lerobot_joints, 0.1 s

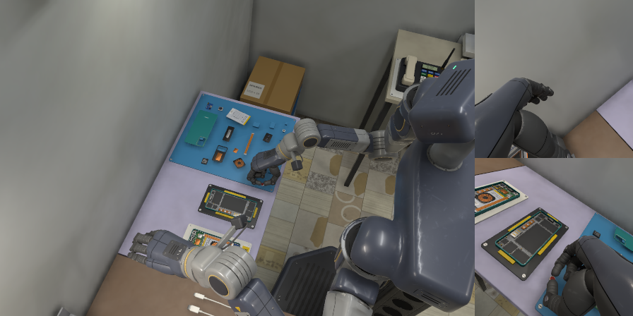R joints 60 21 -88 112 28 -71 19, 406 -31 854, -12 25 -96, 91 41 -1, 0, tips 18 34 107, 19 55 108, 7 44 67, -10 41 60, -22 40 55. L joints 92 85 -57 110 82 -73 17, 452 390 1157, 26 0 -97, -97 0 -26, 96, tips 15 12 123, 21 -106 124, 4 -106 125, -12 -107 122, -28 -104 102. Torso joints 585. Base. Camera 195 613 2029, 23 -50 -84, -88 -48 4
{"right_j1.pos": 59.8, "right_j2.pos": 21.4, "right_j3.pos": -88.4, "right_j4.pos": 111.7, "right_j5.pos": 27.9, "right_j6.pos": -71.4, "right_j7.pos": 18.5, "right_grip.pos": 1, "right_thumb_x.pos": 17.6, "right_thumb_y.pos": 34.0, "right_thumb_z.pos": 106.6, "right_index_x.pos": 18.7, "right_index_y.pos": 55.1, "right_index_z.pos": 107.8, "right_middle_x.pos": 6.8, "right_middle_y.pos": 43.9, "right_middle_z.pos": 67.4, "right_ring_x.pos": -10.3, "right_ring_y.pos": 41.1, "right_ring_z.pos": 60.2, "right_little_x.pos": -21.7, "right_little_y.pos": 40.2, "right_little_z.pos": 54.5, "left_j1.pos": 91.7, "left_j2.pos": 85.3, "left_j3.pos": -57.0, "left_j4.pos": 110.4, "left_j5.pos": 81.6, "left_j6.pos": -72.8, "left_j7.pos": 17.1, "left_grip.pos": 100, "left_thumb_x.pos": 15.1, "left_thumb_y.pos": 12.0, "left_thumb_z.pos": 123.1, "left_index_x.pos": 21.1, "left_index_y.pos": -105.7, "left_index_z.pos": 124.2, "left_middle_x.pos": 4.0, "left_middle_y.pos": -106.2, "left_middle_z.pos": 125.3, "left_ring_x.pos": -12.5, "left_ring_y.pos": -106.9, "left_ring_z.pos": 121.5, "left_little_x.pos": -28.1, "left_little_y.pos": -104.4, "left_little_z.pos": 102.2, "t1.pos": 585.1, "forward.pos": 0.0, "left.pos": 0.0, "turn_left.pos": 0.0}

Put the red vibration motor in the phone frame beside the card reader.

{"right_j1.pos": 40.3, "right_j2.pos": 23.8, "right_j3.pos": -81.7, "right_j4.pos": 108.1, "right_j5.pos": 21.8, "right_j6.pos": -70.2, "right_j7.pos": 30.6, "right_grip.pos": 0, "right_thumb_x.pos": 17.7, "right_thumb_y.pos": 36.0, "right_thumb_z.pos": 105.5, "right_index_x.pos": 18.9, "right_index_y.pos": 51.7, "right_index_z.pos": 105.9, "right_middle_x.pos": 6.7, "right_middle_y.pos": 43.9, "right_middle_z.pos": 68.1, "right_ring_x.pos": -10.5, "right_ring_y.pos": 41.4, "right_ring_z.pos": 60.3, "right_little_x.pos": -21.3, "right_little_y.pos": 40.2, "right_little_z.pos": 54.4, "left_j1.pos": 91.7, "left_j2.pos": 85.3, "left_j3.pos": -56.9, "left_j4.pos": 110.3, "left_j5.pos": 81.7, "left_j6.pos": -72.9, "left_j7.pos": 17.0, "left_grip.pos": 100, "left_thumb_x.pos": 15.1, "left_thumb_y.pos": 12.0, "left_thumb_z.pos": 123.1, "left_index_x.pos": 21.1, "left_index_y.pos": -105.7, "left_index_z.pos": 124.2, "left_middle_x.pos": 4.0, "left_middle_y.pos": -106.2, "left_middle_z.pos": 125.3, "left_ring_x.pos": -12.5, "left_ring_y.pos": -106.9, "left_ring_z.pos": 121.5, "left_little_x.pos": -28.1, "left_little_y.pos": -104.4, "left_little_z.pos": 102.2, "t1.pos": 584.7, "forward.pos": -0.2, "left.pos": -0.1, "turn_left.pos": 0.0}
